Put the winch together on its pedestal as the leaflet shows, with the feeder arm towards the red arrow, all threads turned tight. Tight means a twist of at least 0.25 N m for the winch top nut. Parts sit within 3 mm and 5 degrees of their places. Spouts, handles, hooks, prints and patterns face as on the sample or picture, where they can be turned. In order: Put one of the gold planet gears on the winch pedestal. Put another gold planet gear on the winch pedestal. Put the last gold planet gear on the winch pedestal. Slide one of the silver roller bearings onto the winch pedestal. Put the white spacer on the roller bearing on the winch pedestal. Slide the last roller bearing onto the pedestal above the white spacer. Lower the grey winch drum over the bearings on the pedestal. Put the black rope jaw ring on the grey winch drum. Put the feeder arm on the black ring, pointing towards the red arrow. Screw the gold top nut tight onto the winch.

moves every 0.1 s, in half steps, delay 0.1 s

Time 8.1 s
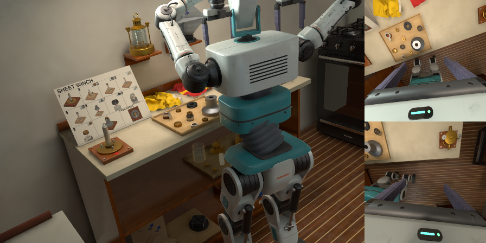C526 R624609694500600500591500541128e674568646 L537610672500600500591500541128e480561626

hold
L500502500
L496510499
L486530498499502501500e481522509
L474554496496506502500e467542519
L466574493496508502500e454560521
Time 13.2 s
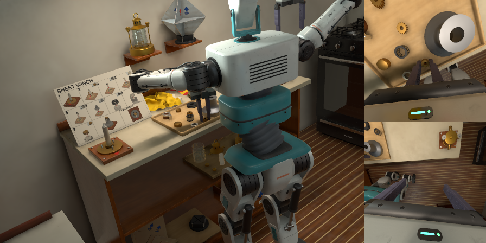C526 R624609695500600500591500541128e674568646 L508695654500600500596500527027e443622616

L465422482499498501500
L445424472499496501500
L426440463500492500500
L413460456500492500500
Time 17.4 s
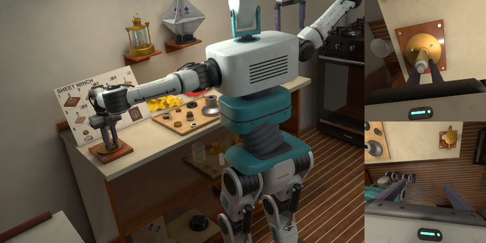C526 R624609694500600500591500541128e674568646 L402690599500600500582500557033e435608534

hold
hold
L500496500
L500474500
L500448500e502504491
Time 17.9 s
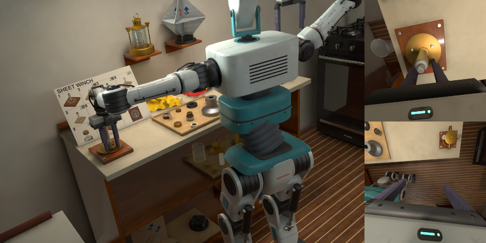C526 R624609695500600500591500541128e674568646 L402690599500600500582500557041e435608534

L500420500e502504491
L501402501e501500496
L506398505e497498506
L512404516500500500504e490500518
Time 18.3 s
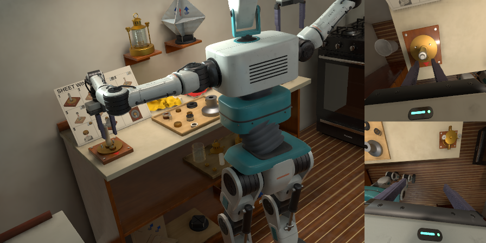C526 R624609694500600500591500541128e674568646 L402669600500600500582500557041e436608533

L532430542499502499500
L554462568499508499500
L563492582500510500500
L565510583500510500500
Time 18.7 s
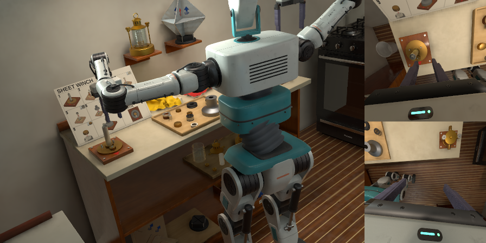C526 R624609695500600500591500541128e674568646 L410658610500600500584500554045e433608539

L566518585500510500500
L566520585500510500500
L565520583501510499500
L565518583501510499500e488500578
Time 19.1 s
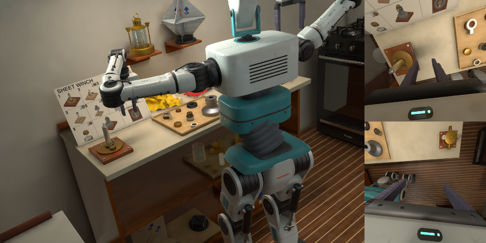C526 R624609695500600500591500541128e674568646 L425662629499600500588501547045e428609553

L565518583501510499500e491498584
L565518583501510499500e494502587
L565518583501510499500e503506589
L565518583500512500500e509504592
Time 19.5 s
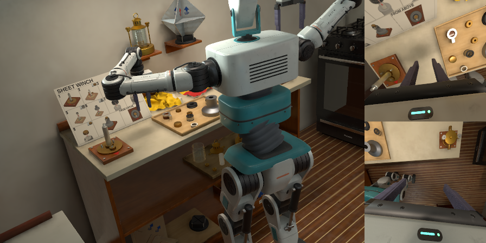C526 R624609695500600500591500541128e674568646 L441667649500600500592500539045e427609577

L565518583500510500500
L565518583503510500500
L565518583503510500500
L563518582500510500500
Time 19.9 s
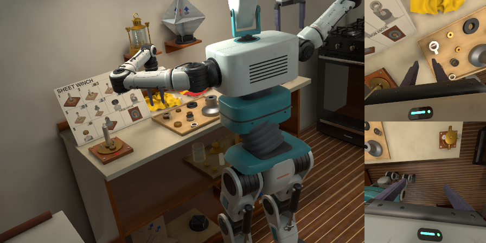C526 R624609695500600500591500541128e674568646 L454670665500600500595500533045e430610592

L563520582500510500500
L562524581503510500500
L556532572503510500500e544508567
L548540563503508500500
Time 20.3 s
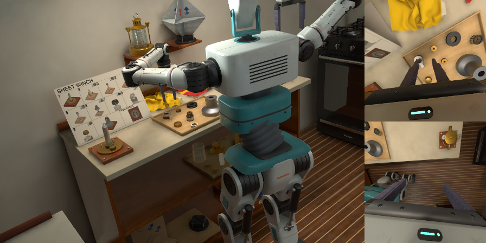C526 R624609695500600500591500541128e674568646 L468675683500600500597500526045e439613612

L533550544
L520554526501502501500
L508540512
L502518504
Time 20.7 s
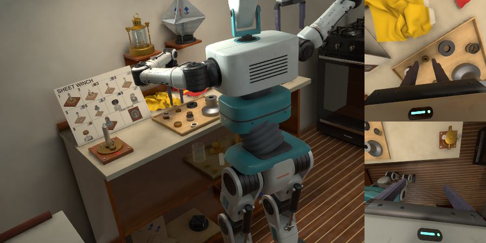C526 R624609695500600500591500541128e674568646 L474686692500600500597501523045e447617621

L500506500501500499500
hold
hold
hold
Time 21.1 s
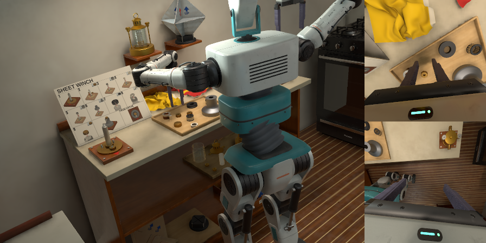C526 R624609695500600500591500541128e674568646 L474687692500600500597500522045e447618621

L501496484500500500494
L501492466
L500490449
L501490442
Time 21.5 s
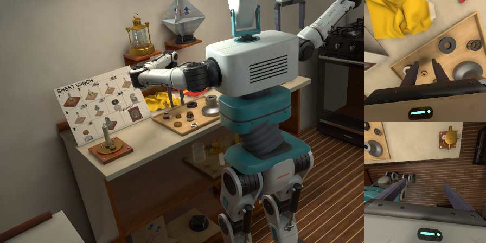C526 R624609695500600500591500541128e674568646 L474686687500600501597500522045e445618619

L502498445e474494466
L501506457
L500510476
L500510492
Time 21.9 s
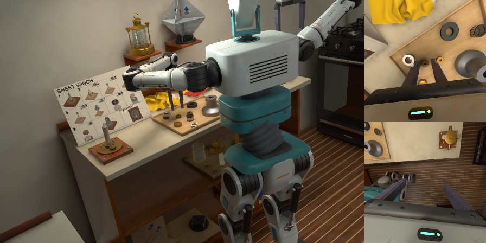C526 R624609694500600500591500541128e674568646 L475686676500600501597500523039e439617611

L500506500
hold
hold
hold
L500500497500484500506
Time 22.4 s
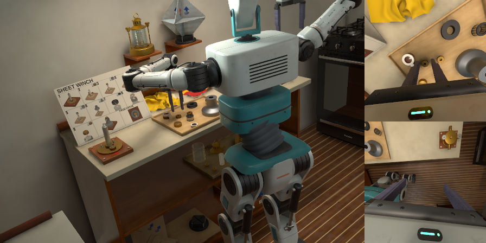C526 R624609695500600500591500541128e674568646 L475687676500600500597500523039e438618610

L500500494500470500500
L501500493500464500500
L501500493500462500500
L500500494500464500500
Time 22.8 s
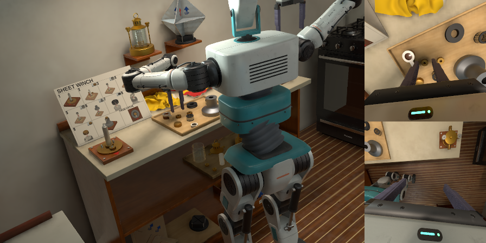C526 R624609694500600500591500541128e674568646 L475687675500600500592500540045e438618609

L500500494500464500500
L500500494500464500500
L500502494500464500500
L500502494500464500500
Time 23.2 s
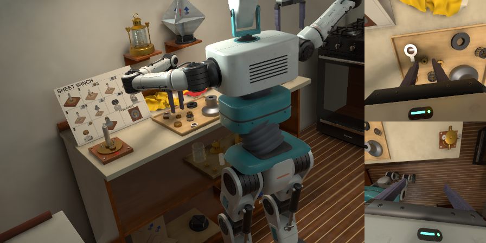C526 R624609694500600500591500541128e674568646 L475687674500600500575500566045e437619608

L500500494500466500500e497492497
L501500496500476500500
L500500497500488500500
hold
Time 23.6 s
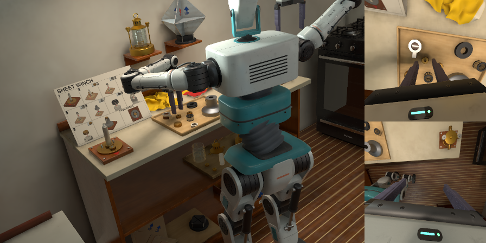C526 R624609694500600500591500541128e674568646 L475687673500600500560500580045e437619608

hold
hold
L500518500
L500536500
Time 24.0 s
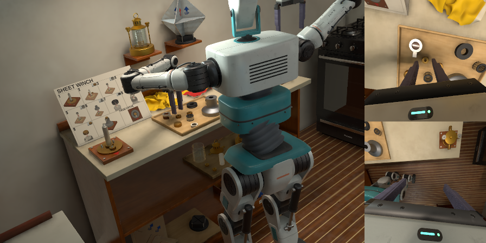C526 R624609695500600500591500541128e674568646 L475688673500600500558500581045e437619607

L500538500
L501530499499500499500
L500518500
hold
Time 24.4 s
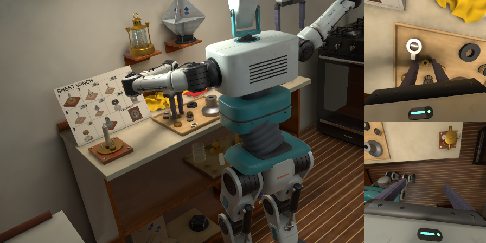C526 R624609695500600500591500541128e674568646 L475695672500600499558500581045e438622607

L500500500
hold
L500500500501500501460
L500500500500500500460
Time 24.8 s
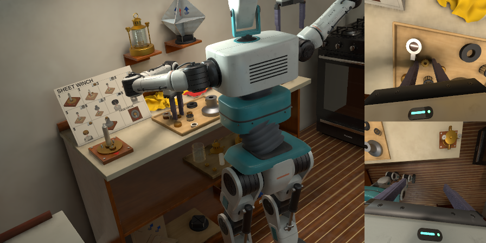C526 R624609695500600500591500541128e674568646 L475695672500600500558500581045e438622607

L500500500500500500460
hold
L500500500500500500472
hold
L500496500
L499474499
